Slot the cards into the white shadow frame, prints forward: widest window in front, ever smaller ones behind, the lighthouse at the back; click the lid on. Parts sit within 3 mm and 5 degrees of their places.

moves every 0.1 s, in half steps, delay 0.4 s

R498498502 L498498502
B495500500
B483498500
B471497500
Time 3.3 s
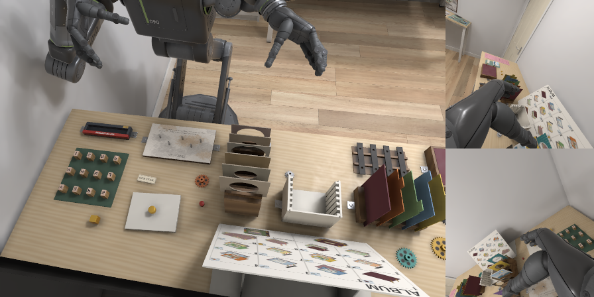C561 R427614389585531458450522416096t515488623i521606624m504606625r487607622l472604602e366665422 L533621372487541410401495512096t515512623i521394624m504394625r487393622l472396602e575624460

B468497500
B476498500
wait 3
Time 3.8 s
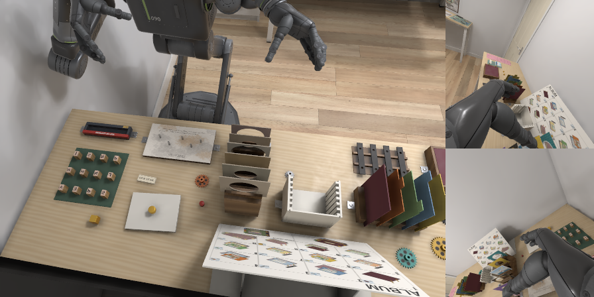C561 R428614396585532458450523416096t515488623i521606624m504606625r487607622l472604602e367664428 L534621379487541410401495512096t515512623i521394624m504394625r487393622l472396602e576624466

hold
hold
hold
hold
hold
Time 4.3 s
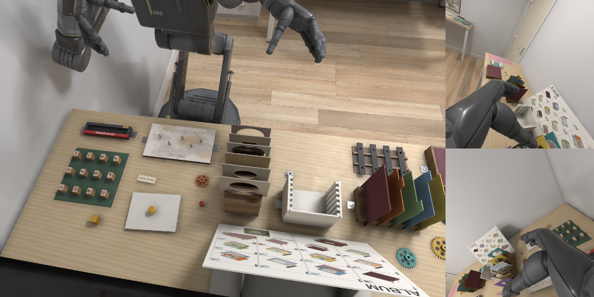C561 R428615399585532458450523416096t515488623i521606624m504606625r487607622l472604602e368665434 L535622382487541410401495512096t515512623i521394624m504394625r487393622l472396602e577623472

hold
hold
hold
hold
Li501500500r500505501
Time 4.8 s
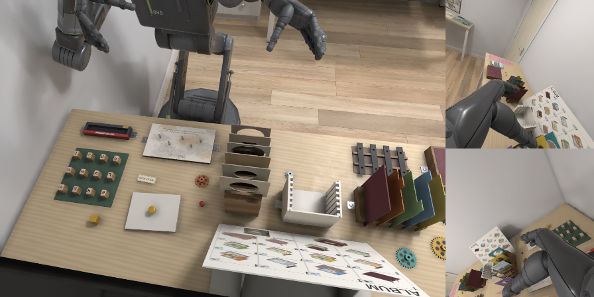C561 R429614401585531458450522416096t515488623i521606624m504606625r487607622l472604602e368665434 L535621384487541410401495512096t515512623i521394624m504394625r487393622l472396602e577624472

Lm501500500r500528499l501515506
Li502500500m502500500r501560478l505546502
Lr502558452l507563477
Lr504532448l506546454
Lr502507468l503517460
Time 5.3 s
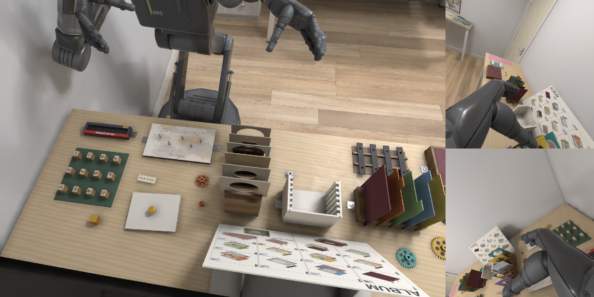C561 R429614401585531458450522416096t515488623i521606624m504606625r487607622l472604602e368665434 L535621384487541410401495512096t515512623i522395624m504394625r487397622l472396603e577624472

Lr500500489l501501482
Ll500498495
Lr500500499l500499497
L494500499502502502500l500499497
L489506495502506509500
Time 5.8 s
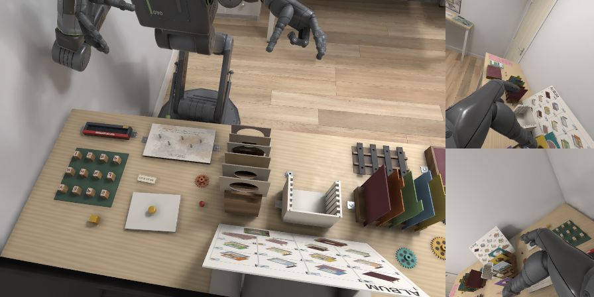C561 R429614401585531458450522416096t515488623i521606624m504606625r487607622l472604602e368665434 L535621384487541410401495512096t515512623i523394624m506394625r490460568l478462564e577624472

L481514492503510515500e502512498
L472520486503514521500e502512498
L463526483506516528500e503514495
L451530481508522537500e505526489
L440530483510524545500e505528487
L430528482510528556500e505534487
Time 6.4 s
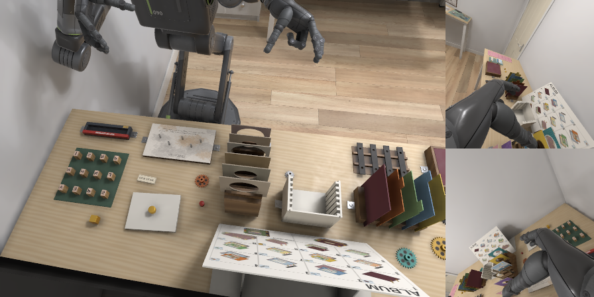C561 R429614401585531458450522416096t515488623i521606624m504606625r487607622l472604602e368665434 L533622383481541411402490516096t515512623i523394624m506394625r490460566l478461560e577625471

L421522486510528564500e504536484
L412514489512530572500e504540482
L405500493515530581500e502540480
L403482495514530591500e501548476
L408462498517528598500e498550473
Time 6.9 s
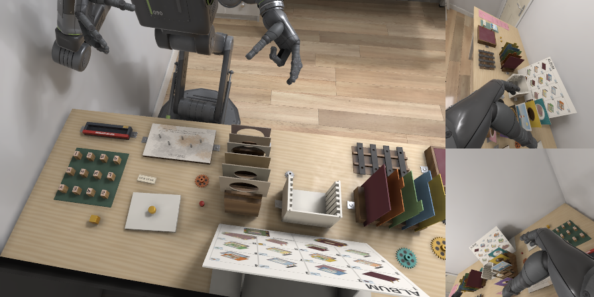C561 R429614401585532458450522416096t515488623i521606624m504606625r487607622l472604602e368665434 L520630379452535420416456531096t515512623i523394624m506394625r490460566l478461560e578630469

L418442498520528605500e497548469
L433426495524524612500e496552470
L453410489527520617500e491550465
L476400480532518622500e489550465
L501400467536516625500e484544462
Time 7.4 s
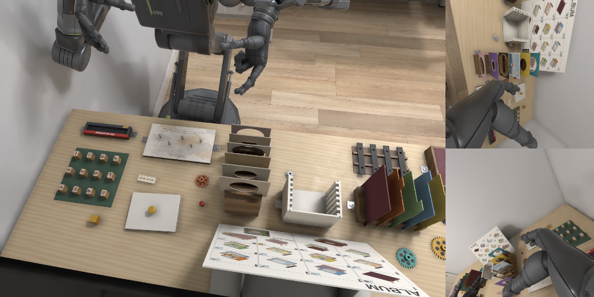C561 R429614401585531458450522416096t515488623i521606624m504606625r487607622l472604602e368664434 L497627377422495438476410537096t515512623i523394624m506394625r490460566l478461560e578640464

L529406453541512626500e484544464
L552422440546508625500e483540465
L567448429552506622500
L576476419557506619500
L574504416559504612500e479530467
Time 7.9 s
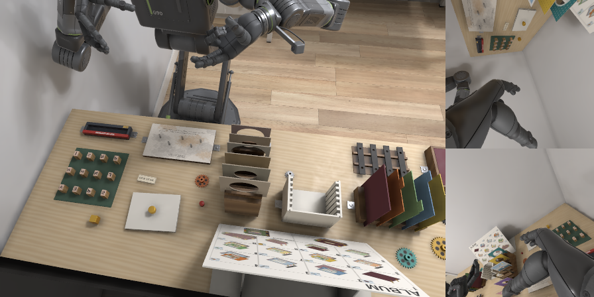C561 R429614401585532458450522416096t515488623i521606624m504606625r487607622l472604602e368665434 L489604374448438440571430511096t515512623i523394624m506394625r490460566l478461560e576651456

L565530420561502602500e480524471
L555554426563500594500
L541572437563500584500
L528586447563498576500
L517592459563498567500
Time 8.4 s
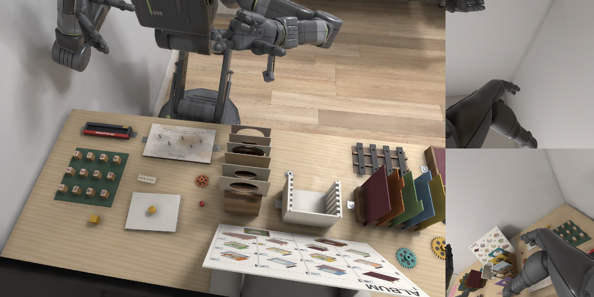C561 R429614401585532458450522416096t515488623i521606624m504606625r487607622l472604602e368665434 L508594354509451413596526496096t515512623i523394624m506394625r490460566l478461560e571659448

L504596472563498559500
L493596484560498552500
L486594497557498546500
L482590506554498541500e494498490
L479582512552498534500e497496493
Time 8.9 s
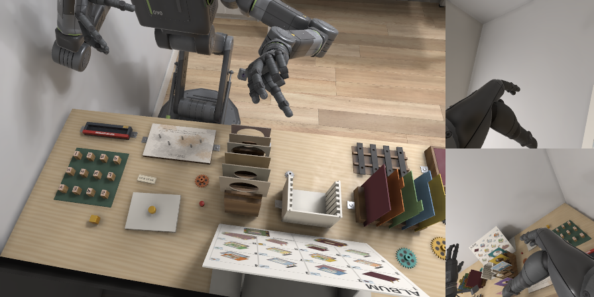C561 R429614401585532458450522416096t515488623i521606624m504606625r487607622l472604602e368665434 L519616338523518404555578528096t515512623i523394624m506394625r490460566l478461560e567662442

L478572518547498529500e494498490
L477562521542498524500e495498493
L479552522537500519500
L481540522529500515500
L485532519524500512500
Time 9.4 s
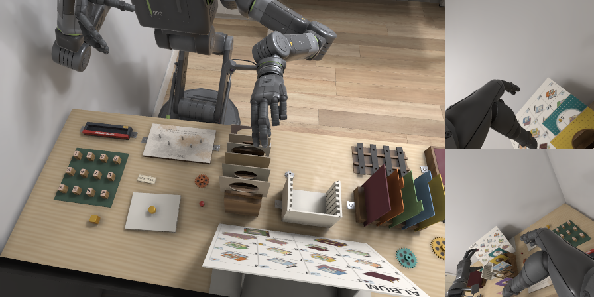C561 R429614401585532458450522416096t515488623i521606624m504606625r487607622l472604602e368665434 L515642337507567426524571567096t515512623i523394624m506394625r490460566l478461560e566662440

L488522516517500506500
L492512510512500503500
hold
hold
hold
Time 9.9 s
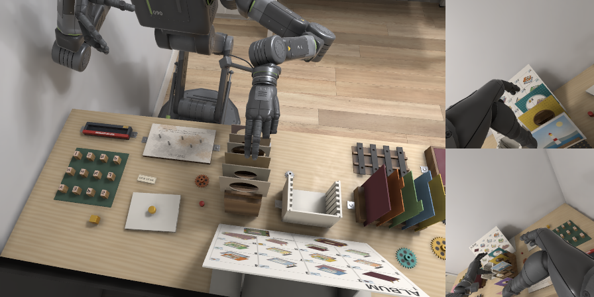C561 R429614401585532458450522416096t515488623i521606624m504606625r487607622l472604602e368665434 L510656342495586450513551585096t515512623i523394624m506394625r490460566l478461560e565662438

hold
hold
L497494503
L497494505
hold
L499496504
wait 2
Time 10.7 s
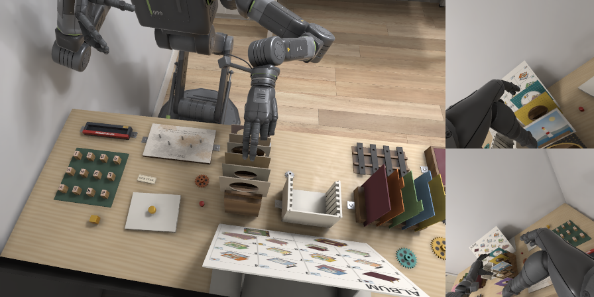C561 R429614401585532458450522416096t515488623i521606624m504606625r487607622l472604602e368665434 L509658344494589454513546588096t515512623i523394624m506394625r490460566l478461560e564663438

Lt502492502i498503501m498509500
Lt503482502i498509502m498519501
Lt504470503i499519504m498518501
Lt504467500i501519503m499514501
Lt503475499i500519502m500513501
Li499519499m500513500
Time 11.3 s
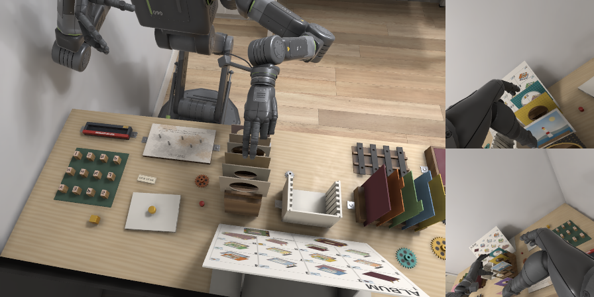C561 R429614401585532458450522416096t515488623i521606624m504606625r487607622l472604602e368665434 L509657344494589454513546588095t516508624i522396625m505399625r490460566l478461560e564662438

Li499516499m500513500
Li500512498m500513499
Li500508498m500512499
hold
hold
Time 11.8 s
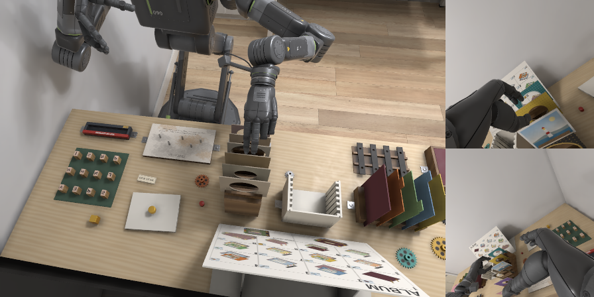C561 R429614401585532458450522416096t515488623i521606624m504606625r487607622l472604602e368665434 L509657344494589454513546588030t521470625i521427628m504424627r490460566l478461560e564662438

hold
hold
L494524499t494499500i502501500m502500500
L491552494498500502500
L491568494m502500500
L496560499
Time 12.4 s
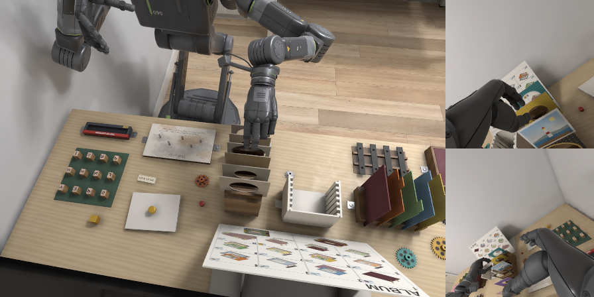C561 R429614401585532458450522416096t515488623i521606624m504606625r487607622l472604602e368665434 L509657344494589454513546588017t521469625i521437626m504438626r490460566l478461560e564662438

L498542508
L499524512
L499506512
hold
hold
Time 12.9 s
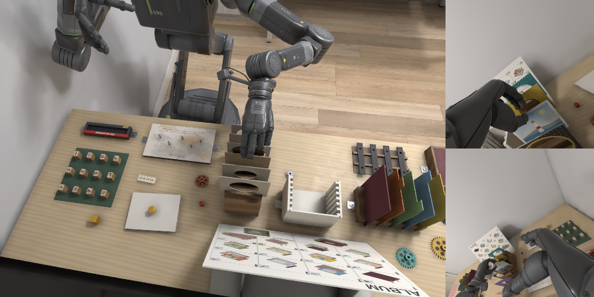C561 R429614401585532458450522416096t515488623i521606624m504606625r487607622l472604602e368665434 L508669343493588453512547587015t515468625i523438626m506438626r490460566l478461560e565666440

L498498502
hold
hold
Lt500493500
Lt501488497
Lt502487497
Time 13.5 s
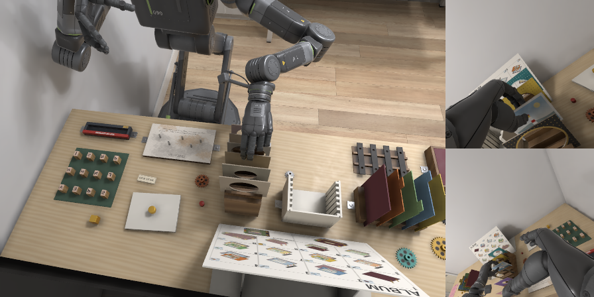C561 R429614401585532458450522416096t515488623i521606624m504606625r487607622l472604602e368665434 L508673344493588453512547587015t515468625i523438626m506438626r490460566l478461560e566666442

Lt502487496
hold
Lt501494498
Lt501493496
Lt501491495
Lt501490494
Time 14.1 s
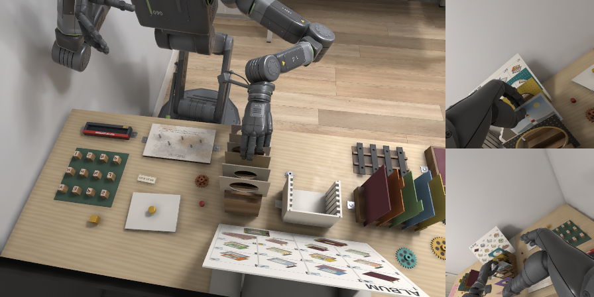C561 R429614401585532458450522416096t515488623i521606624m504606625r487607622l472604602e368665434 L508673344493588453512547587002t517455622i523438626m506438626r490460566l478461560e566666442

Li500502499m500502499
Lt500493497
Lt500494499
hold
L500484502
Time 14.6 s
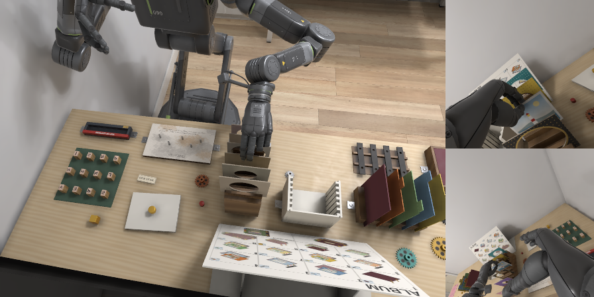C561 R429614401585532458450522416096t515488623i521606624m504606625r487607622l472604602e368665434 L508673344493588453512547587000t518448619i523436626m506436626r490460566l478461560e566666442

L502464502
L520446500
L552444497
L582450490
L599462481
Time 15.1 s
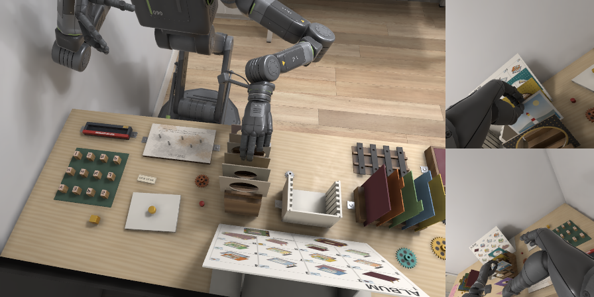C561 R429614401585532458450522416096t515488623i521606624m504606625r487607622l472604602e368665434 L508672344493588453512547587000t518446619i524435626m506435627r490460566l478461560e566666442

L601474469e518474522
L598482456e505482503
L590486444
L582490434
L572494424
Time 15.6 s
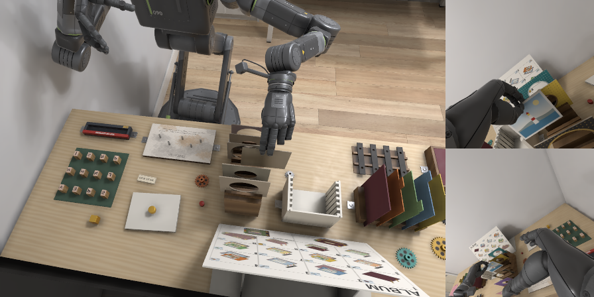C561 R429614401585531458450522416096t515488623i521606624m504606625r487607622l472604602e368665434 L522661342493588453512547587000t518446619i524435626m506435627r490460566l478461560e570660446

L560496415
L543502419
L525508434
L509508459497498497500
L502502482
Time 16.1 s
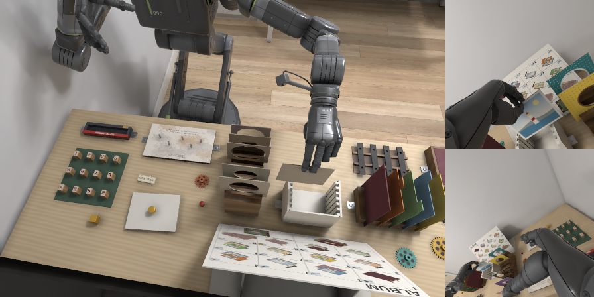C561 R429614401585532458450522416096t515488623i521606624m504606625r487607622l472604602e368665434 L545658327492588454512547587000t518446619i524435626m506435627r490460566l478461560e566659440

hold
hold
hold
L497502503500502498500
L497506503501504496500
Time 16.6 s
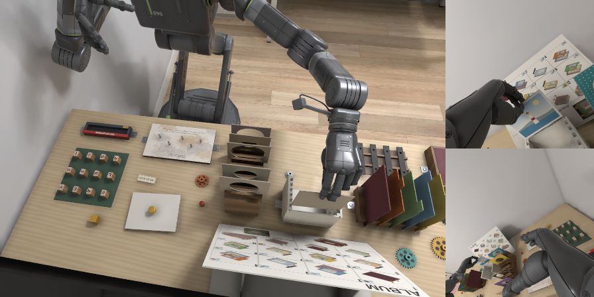C561 R428614400585532458450522416096t515488623i521606624m504606625r487607622l472604602e368664434 L551660312493588453512548587000t518446619i524435626m506435627r490460566l478461560e556659427

L499510506501506496500
L499510506
L499520506500502498500
L499534504
L500552502
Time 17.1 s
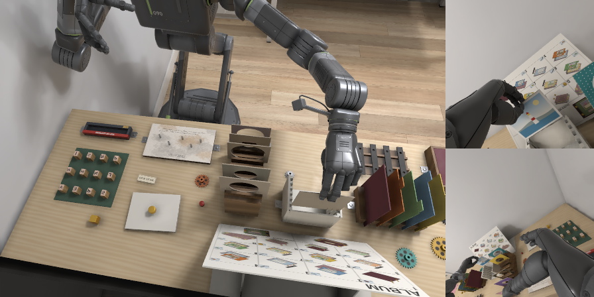C561 R429614401585532458450522416096t515488623i521606624m504606625r487607622l472604602e368665434 L552661312494588453514547587000t518446619i524435626m506435627r490460566l478461560e556660427

L500566502
L497570503
L497566503
L497554503
L498540502
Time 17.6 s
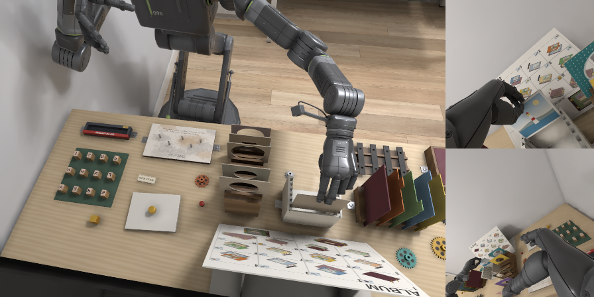C561 R429614401585532458450522416096t515488623i521606624m504606625r487607622l472604602e368665434 L552669313494588453516547587000t518446619i524435626m506435627r490460566l478461560e557663429

L498520502
hold
hold
L499496504
hold
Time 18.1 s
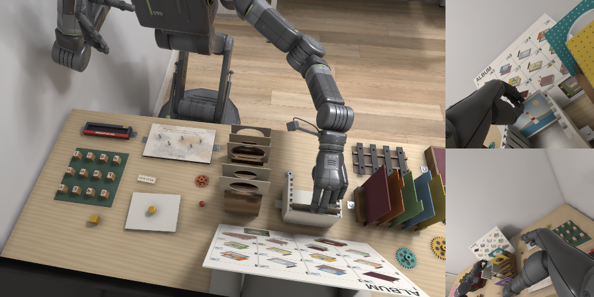C561 R429614401585532458450522416096t515488623i521606624m504606625r487607622l472604602e368665434 L552684313494588453516547587000t518446619i524435626m506435627r490460566l478461560e557669432

Lt499502500i500502499m500502499
L498494502t499500500i500501500m500501500
L496482507t500501500i500499500m500499500
L492464519t500501500i500498500m500498500
L483452541t500502500i500497500m500497500
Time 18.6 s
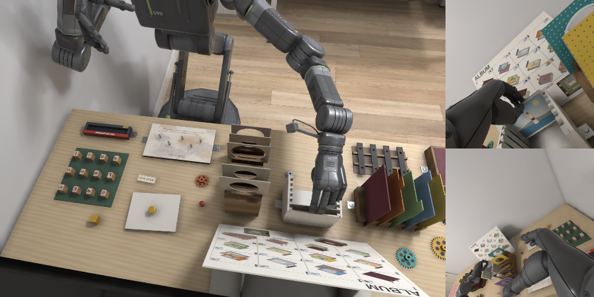C561 R429614401585532458450522416096t515488623i521606624m504606625r487607622l472604602e368665434 L552685313494588453516547587000t518446619i524435626m506435627r490460566l478461560e557669432

L470454571e554474559
L457458591t499511502i500501499m500501499
L447464599502498502500t499514504i500504500m500504499
L439470597t498514504i500506500m500506499
L434474594503500503500t499510503i500505500
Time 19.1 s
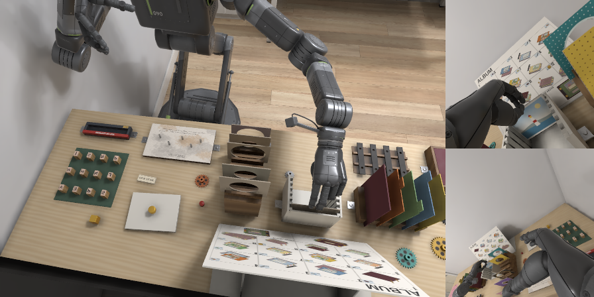C561 R429614400585532458450522416096t515488623i521606624m504606625r487607622l472604602e368665434 L550680316494588453516547587001t517448620i524432626m506433627r490460566l478461560e560668435

L428474591503500503500t499506501
L427476588
L423484585502498500500i500501500
L420492582502498500500t500501500
L420512574
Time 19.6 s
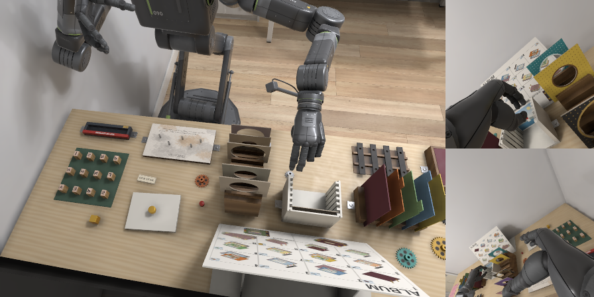C561 R429614401585531458450522416096t515488623i521606624m504606625r487607622l472604602e368665434 L538672339494588454515547587012t515464624i524437626m506437626r490460566l478461560e574657453

L425536561503500503500
L443556543
L468560524
L489550512
L497532512
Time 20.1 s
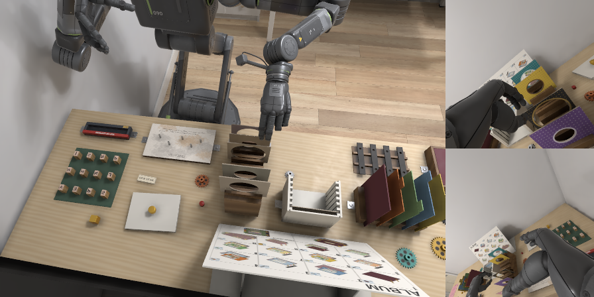C561 R428614401585531458450522416096t515488623i521606624m504606625r487607622l472604602e368665434 L519670359494589454513546588014t515467624i524439626m506438626r490460566l478461560e577646461

L499514512
hold
L499500504
hold
hold
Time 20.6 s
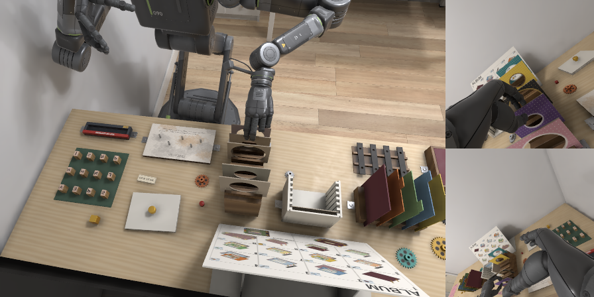C561 R429614401585532458450522416096t515488623i521606624m504606625r487607622l472604602e368665434 L511683366493589456513545589014t515468624i524439626m506438626r490460566l478461560e577648461

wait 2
L498496502t501490498
hold
Lt501490498
Lt501491498
Lt502491498
